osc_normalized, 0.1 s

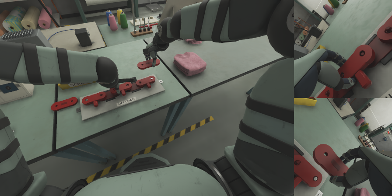R 570 -99 127, -1 -1 -100, 96 28 -1, 43, tips 13 13 104, 20 68 105, 5 68 106, -8 36 47. L 497 88 39, 2 -2 -100, -96 -26 -1, 37, tips 12 -13 104, 20 -62 105, 5 -62 105, -8 -36 47. Base. Camera 126 -11 457, 57 -9 -82, -15 -99 0

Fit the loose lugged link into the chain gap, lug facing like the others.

[0.000, 0.000, 0.000, 0.000, 0.000, 0.000, 0.31, 0.000, 0.000, 0.000, 0.000, 0.000, 0.000, 0.000, 0.000, 0.000, 0.000, 0.000, 0.000, 0.001, 0.000, -0.017, 0.000, 0.000, 0.000, 0.45, 0.000, 0.000, 0.000, 0.000, 0.000, 0.000, 0.000, 0.000, 0.000, 0.000, 0.000, 0.000, 0.000, 0.000, 0.000]
